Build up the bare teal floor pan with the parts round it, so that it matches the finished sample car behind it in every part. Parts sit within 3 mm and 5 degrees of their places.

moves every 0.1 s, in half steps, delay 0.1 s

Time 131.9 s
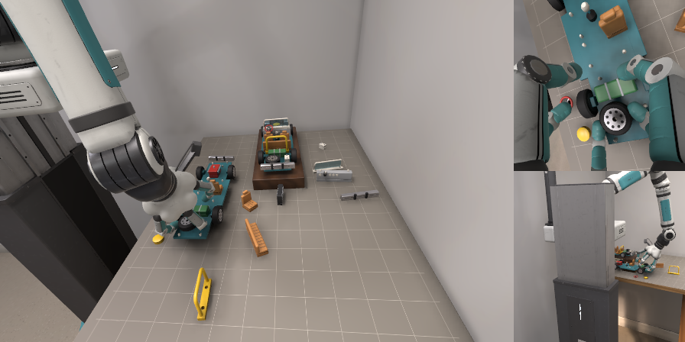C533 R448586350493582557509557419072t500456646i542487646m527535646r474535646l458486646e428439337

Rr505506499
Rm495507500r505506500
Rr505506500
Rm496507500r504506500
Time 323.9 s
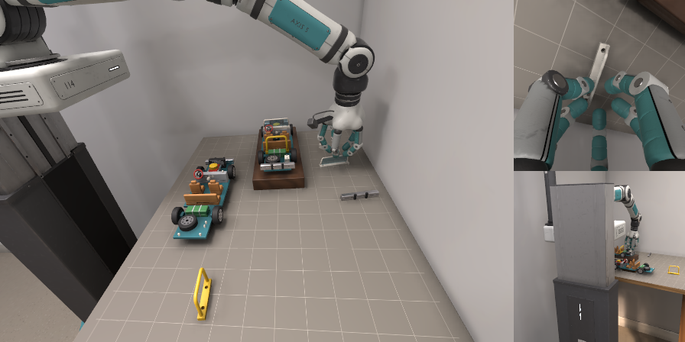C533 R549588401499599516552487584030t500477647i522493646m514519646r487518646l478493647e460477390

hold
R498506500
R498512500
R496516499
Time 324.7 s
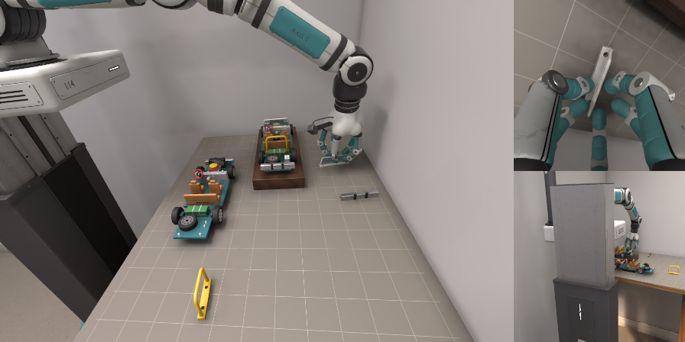C533 R549592401499599516552487584030t500477647i522493646m514519646r487518646l478493647e460481390

Rt500507500i494502500m495494500r504495500l507502500
R497498497i492502500m494492500r503496500
Rt500506500i495501500m497496500r503496500l506502500
Rt500505500i495501500m497496500r503496500l505502500
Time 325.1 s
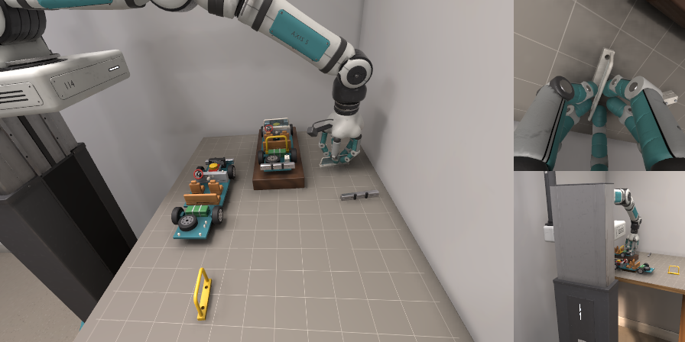C533 R549593401499599516552487584017t500484647i516495647m509513647r490514647l484495647e460482390

Rt500502499i498501499m499498499r501499499l502501499
Rt500503498i495502498m497496498r502496498l505502497
R499494498
R499482498m497496498r502496498
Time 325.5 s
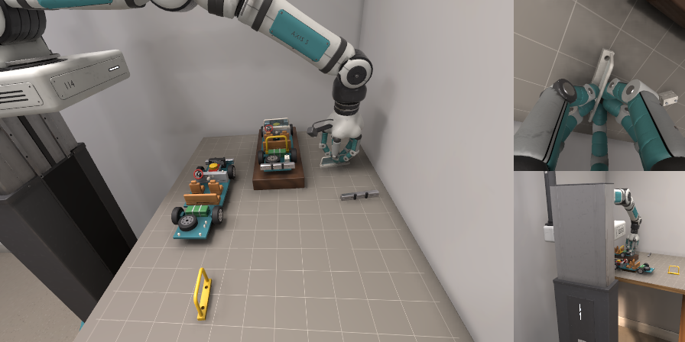C533 R549593401499599516552487584010t500487646i513496646m507510646r492512646l488496646e460482390

R494468499t500503499m498497499r502497499
R484450496i497500499
R473436494502500500500
R451434488504502501500
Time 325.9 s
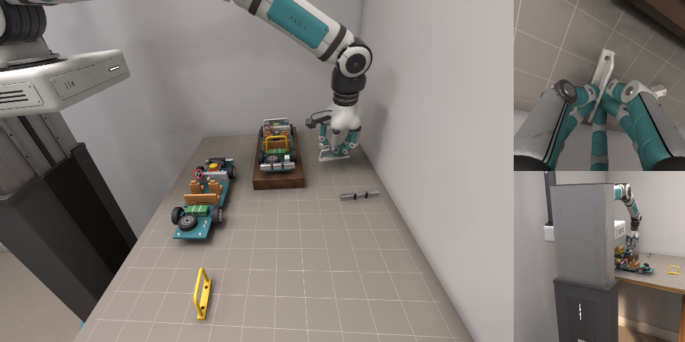C533 R547585401499599516552487584008t500488646i512496646m506509646r492511646l488496646e459474390

R430438483504504501500
R414446482504504501500
R400454478506502501500
R393466476506504499500
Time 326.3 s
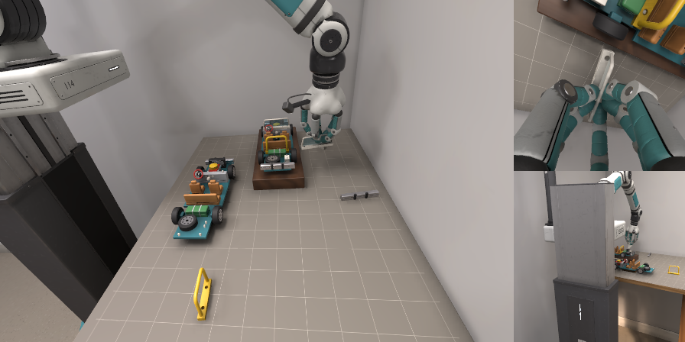C533 R531573398500598519554484583008t500488646i512496646m506509646r492511646l488496646e453450387

R391474476504506499500
R388480477504506501500
R386486477502506500500
R386492477502506500500
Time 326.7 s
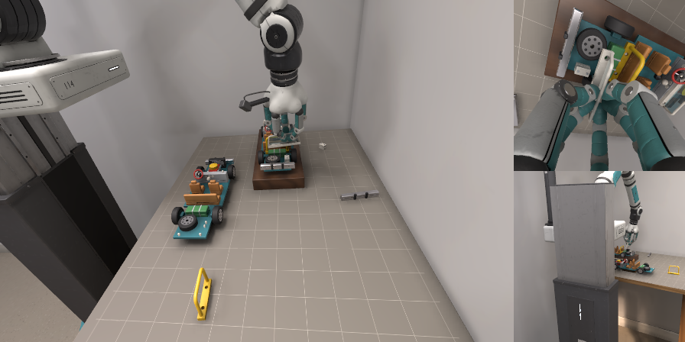C533 R508568393502597522557481580008t500488646i512496646m506509646r492511646l488496646e442431384

R386494477500506500500
R388498477498508501500
R388502477498508501500
R392508478495508503500
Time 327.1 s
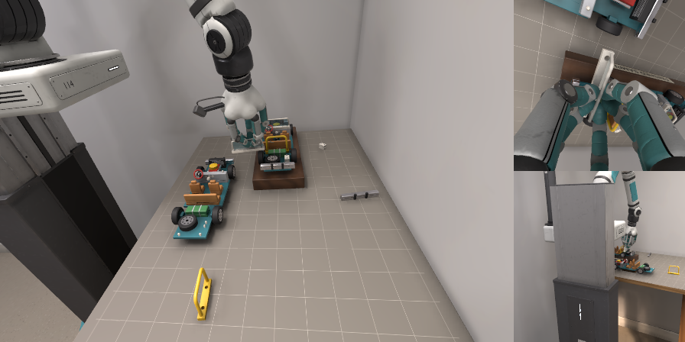C533 R483568388504598521562481576008t500488646i512496646m506509646r493511646l488496646e432419381

R396512479493506502500
R412518483493504502500
R427522487495504505500
R455528491495502505500
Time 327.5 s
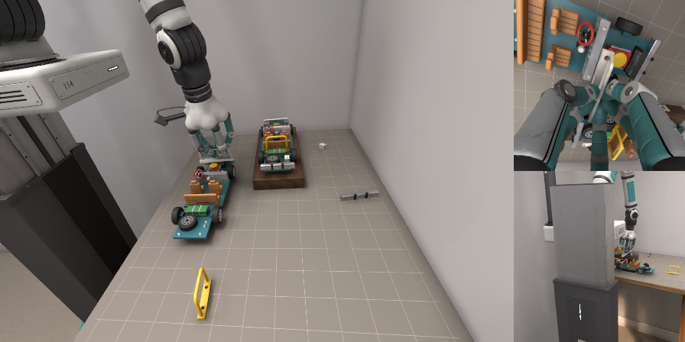C533 R463571384503598517565485574008t500488646i512496646m506509646r493511646l488496646e425414379

R481530495
R494522499
hold
R498500500r502497498l503500499
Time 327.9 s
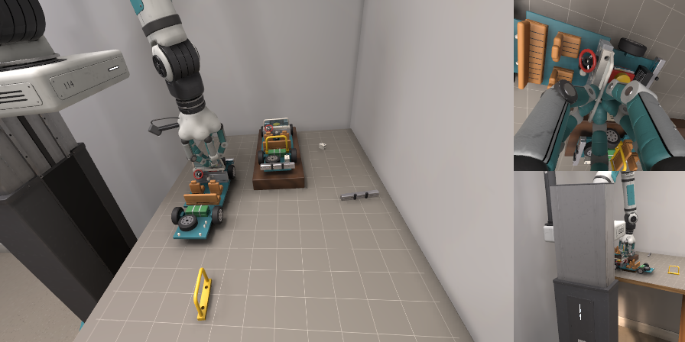C533 R459576383502599516566487574008t500488646i512496646m506509646r493511646l488496646e429417379

hold
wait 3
R498500500
hold
hold
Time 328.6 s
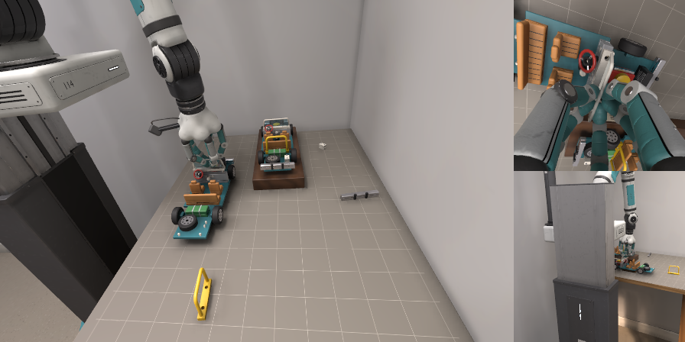C533 R459577384502599516566487574008t500487646i512496646m506509646r493511646l488496646e429417379

R498500501
R498504501
R498506501
R498508500
R498510500
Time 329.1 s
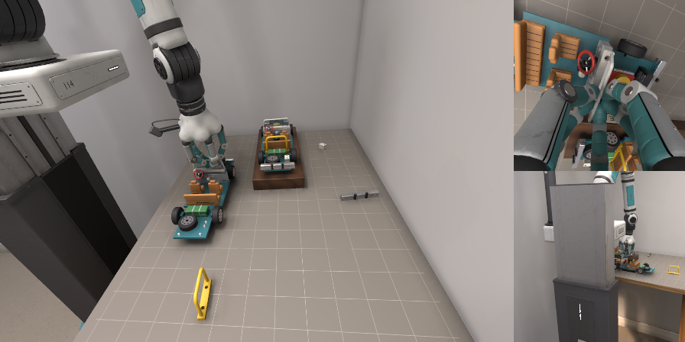C533 R459578384502599515566487574008t500487646i512496646m506509646r493511646l488496646e430418379

R498510500
hold
hold
hold
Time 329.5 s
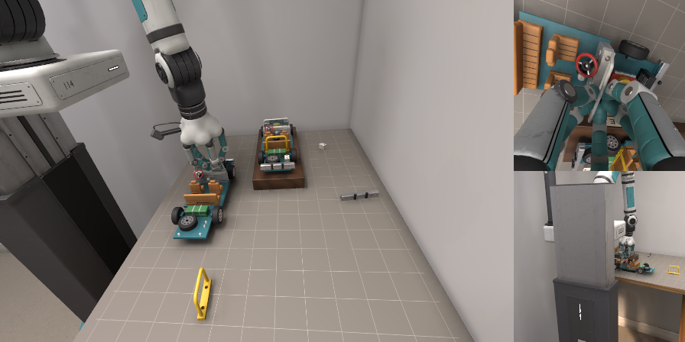C533 R459579384502599516566487574008t500488646i512496646m506509646r493510646l488496646e431419379

Rt500502499i497500499r501498499l502501499
Rt500501500i499500500m500499500r500499500l501500500
Rt500499500i501500500m500501500r500501500l499500500
hold
Rt500499500i501499500m501501500r499501500l499500500
R499500498t500499500i502499500r499501500l499499500
Rt500496500i504498500m502502500r498502500l496499500
Rt500493500i508497500m505506500r495506500l493498500
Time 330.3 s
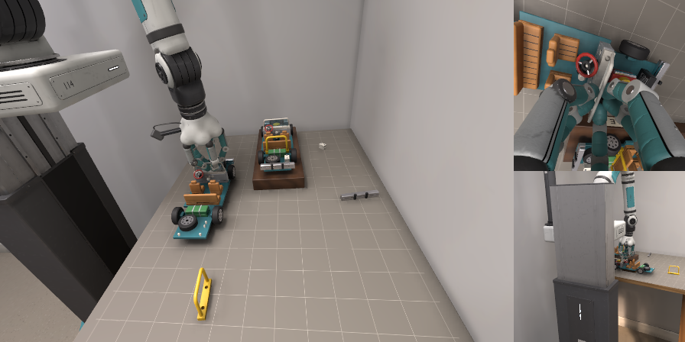C533 R459580384502599516566487574012t500486647i514496646m507510646r492512646l487495647e432419378

Rt500493500m505507500r495506500l493498500
Ri505498500
Rr499502501
hold
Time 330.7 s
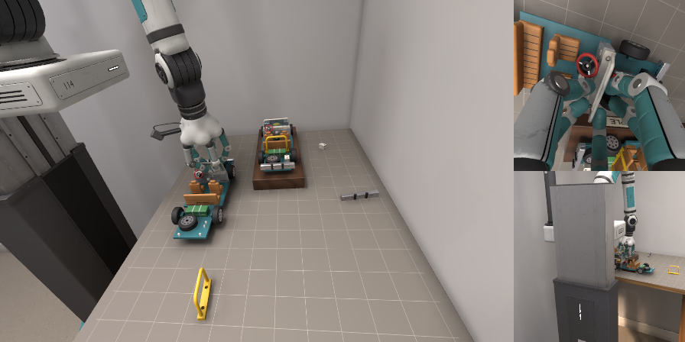C533 R459580384502599516566487574026t500478647i521493646m512516646r487518646l480493646e432419378

R498498500
R498496500
R496494499
R496488499
R496484499
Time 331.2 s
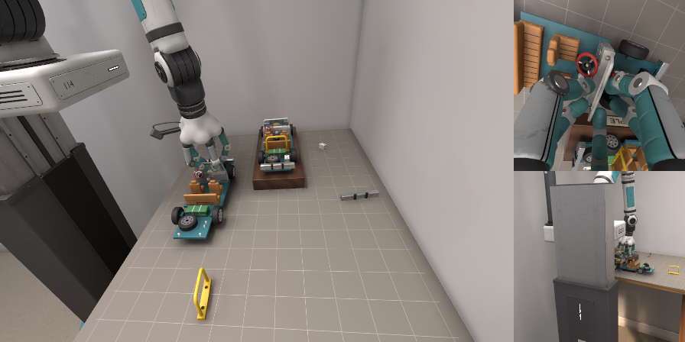C533 R458579384502599516566487574027t500478647i521493646m513517646r487518647l479493647e431419378

R498478500
R498474500
R498482500
hold
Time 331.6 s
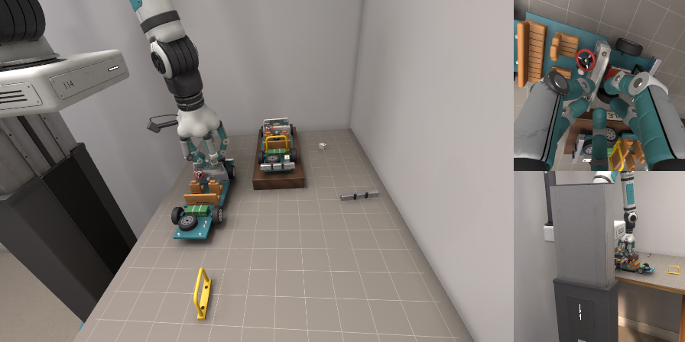C533 R458574384502599515566487574027t500478647i521493646m513517646r487518647l479493647e427416379

hold
Rt500499500i500500501m501501500r499500500l499500500
Rt500490503i512496504m506509503r494508503l486496505
Rt500468507i537488507m519526507r481525506l456486506
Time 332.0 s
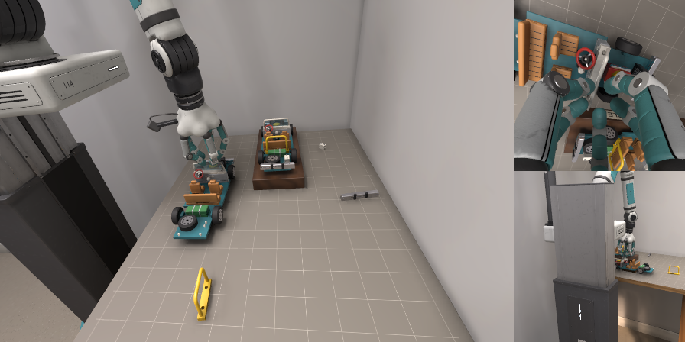C533 R458574384502599515566487574028t500478647i522493647m513518646r487518647l479493647e427415379

Rt500451504i571477495m526536505r474536505l426476493
Rt500447498i571477486m529540501r471539500l427476482
Rt500463494i556482477m525534494r475535494l452484481
Rt500479494l478493487
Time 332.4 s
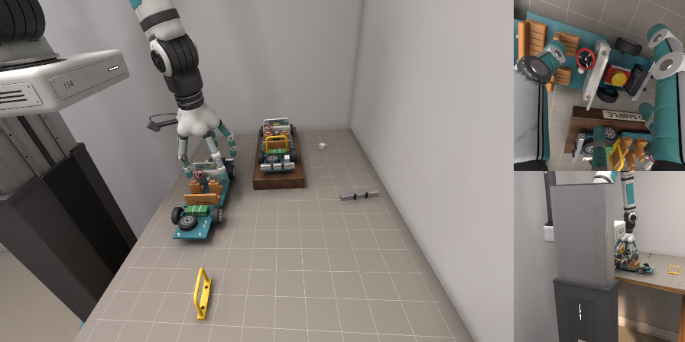C533 R458574384502599515566487574128t500423651i592470645m541557653r459556652l405469643e427415379

Rt500490496m508511495l490497492
Ri506498494l493498494
Rt500498500r499501499
R499498498500502500500t500501500i502499498l496499496
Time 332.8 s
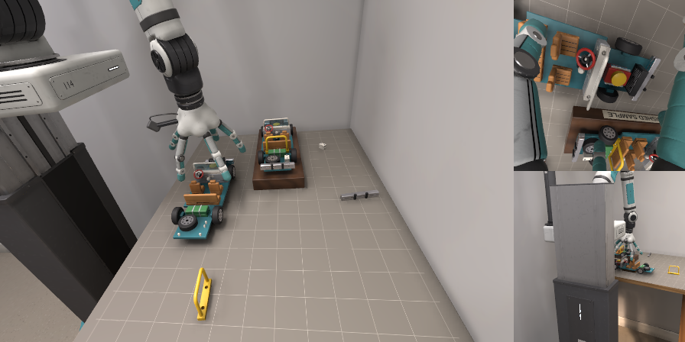C533 R458574384502599515566487574158t500409646i611464631m553572647r448573647l390464632e427415379

R500498492500504500500
R500498484502506500500t500503500m499499500r501499500
R499498477500508500500t500505500m497496500r503496500
R499500469500510500500t500508500m495493500r505493500
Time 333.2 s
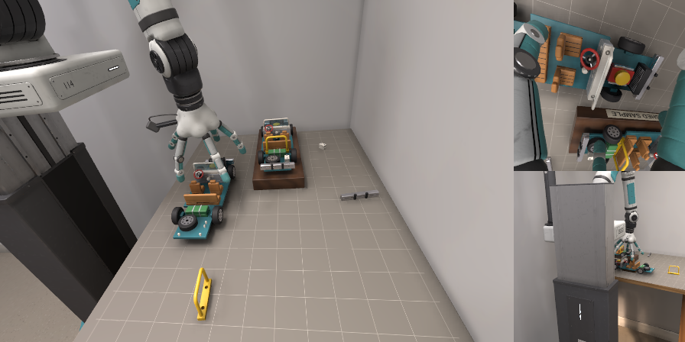C533 R459574382502599516568487572158t500411646i613463629m552572647r448572647l390464632e427415378

R501500463500512500500t500510500m494492499r506492499
R501500459500516502500t500511500m494492499r506492499l497499497
R500500459498516501500t500508500m494492500r506492500
R500502459498516501500t500506500m494492500r506492500
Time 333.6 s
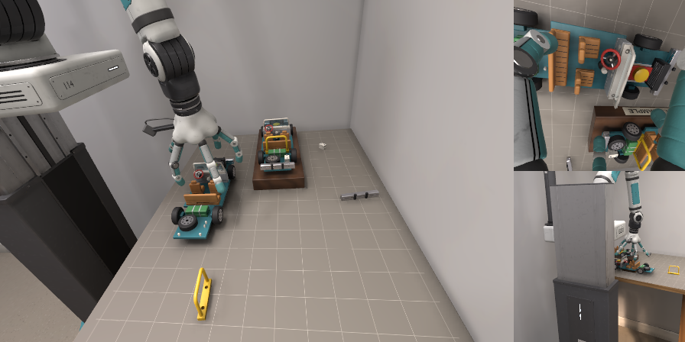C533 R459574374503599515576488564136t500424647i613463629m545562646r456562646l390464632e426416374

R502502457498514501500t500505500m493491500r506491500
R502500457498514501500t500506500m493490500r507491500
R501500459498516501500t500507500m493490500r507490500
R500502459498516501500t500508500m493491500r507490500
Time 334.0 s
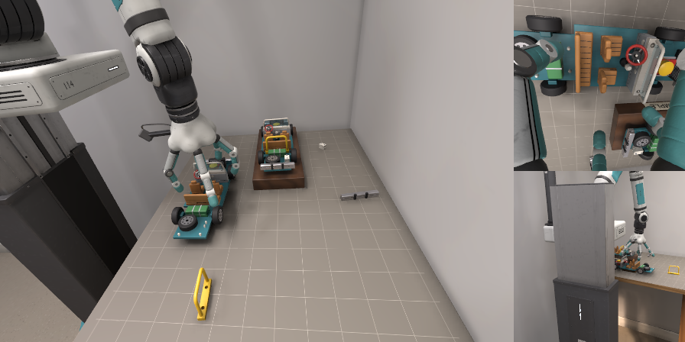C533 R460575365503599514582490556114t500431647i613463629m537551646r463551647l390464632e426417369

R502502457500514502500t500508500m493491500r507490500
R502500457500514500500t500508500m493491500r507490500
R500500459498514501500t500508500m493490500r507491500
R500502459498514501500t500508500m493490500r507490500
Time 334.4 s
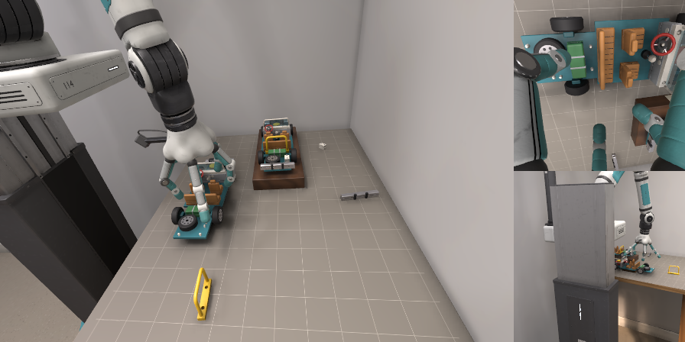C533 R461575356504599513588491546089t500441647i613463629m529540647r471540647l390464632e425418364

R501502459498512501500t500509500m493490500r507490500
R501502459498512501500t500510500m493490500r507490500
R501502459498512501500t500511500m493490500r507490500
R501502459498514501500t500511500m493490500r507490500
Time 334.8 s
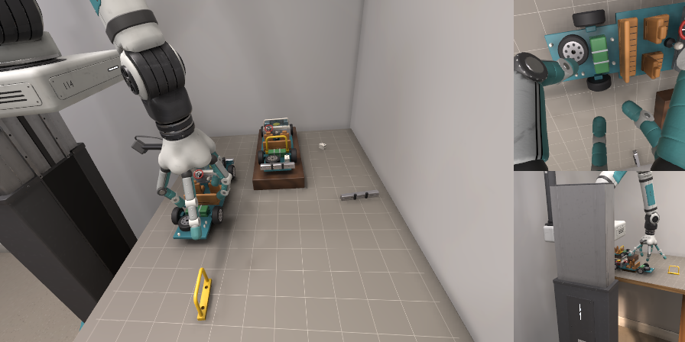C533 R461576347503599511592493538063t500452647i613463629m521529647r479529647l390464631e425419359

R501500459498514501500t500511500m493490500r507490500
R500500459498512501500t500511500m497495500r503495500
R501502459496512501500t500511500m497495500r503495500
R501502459496512501500t500512500m498497500r502497500
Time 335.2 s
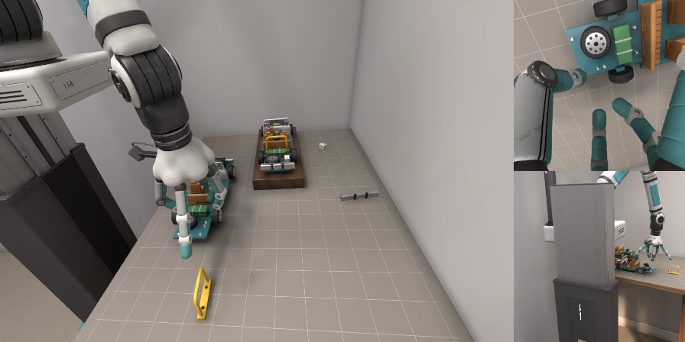C533 R462576337503600509596494528039t500466647i613463629m514520647r486519647l390464631e424421355

R501502459498510501500t500512500
R501502459498510501500t500502499i499500501m497497499r503497499l498499498
R501502459498512501500t500501498i496501503m498497498r502497498l501500500
R501502461498512501500t500502500i501500500m499500500r500500499l498499498
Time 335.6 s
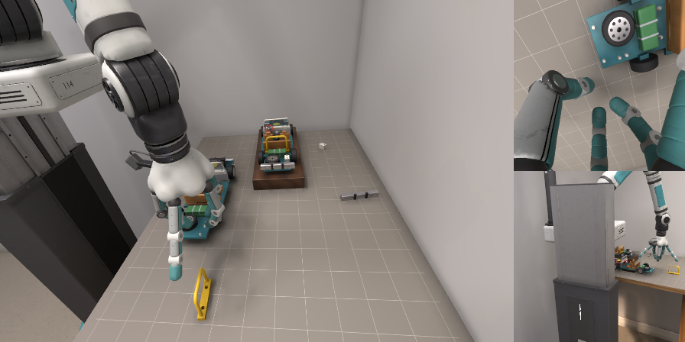C533 R462577328503600507598496520027t500476646i612463629m512516647r488516647l389464631e424423351

R501502459496510501500t500505499i499501501m499499499r501499499l498500498
R501504459496510501500t500504500i498501502l499500499
R501504459498512501500i495502504
R501504459498510501500i495501504l501500500
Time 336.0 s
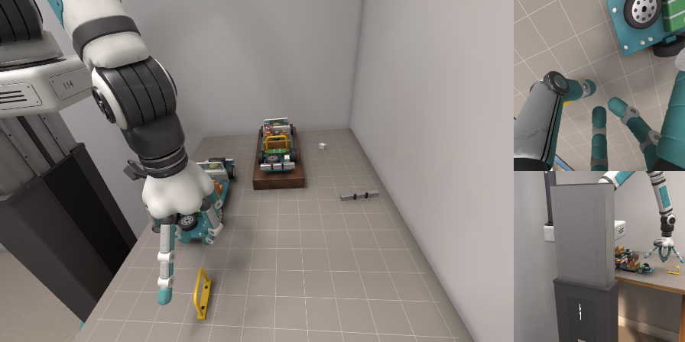C533 R463578319502600505599497512022t500480646i610464631m511515646r489515645l392465633e424426347

R501504461496510501500i496501504
R501506461495510503500t500499501i505498496m501501501r499502501l492497493
R501506461495508503500
R501508463498508501500
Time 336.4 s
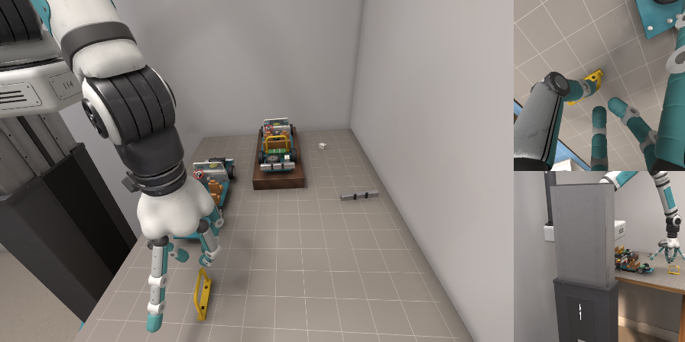C533 R464580310500600502600499505023t500480646i610464632m511515646r489515646l393465634e424429343

R501508469498508500500l496499496
R501510478498506500500
R498512489
R499510496l497499497
